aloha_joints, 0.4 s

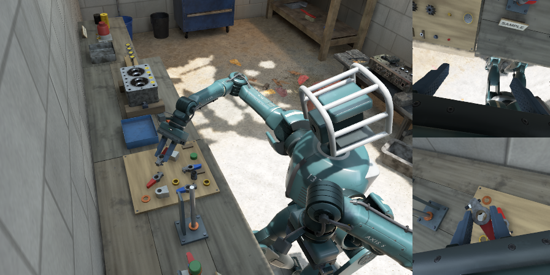R joints 121 69 -109 104 -77 52 -1, 543 -279 977, 58 40 -71, 57 -82 0, 31. L joints 170 52 -132 93 134 -115 33, 329 332 1155, 0 0 -100, 0 -100 0, 110. Torso joints 251. Base. Camera 642 637 1844, -22 -73 -65, -96 29 0
[2.963, 0.911, -2.303, 1.620, 2.336, -2.014, 0.580, 1.00, 2.106, 1.207, -1.909, 1.815, -1.336, 0.902, -0.019, 0.28, 0.251, 0.000, 0.000, 0.000]

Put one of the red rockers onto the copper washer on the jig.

[2.964, 0.913, -2.304, 1.622, 2.335, -2.013, 0.581, 1.00, 2.145, 1.096, -1.819, 1.816, -1.111, 0.996, -0.200, 0.17, 0.251, 0.000, 0.000, 0.000]
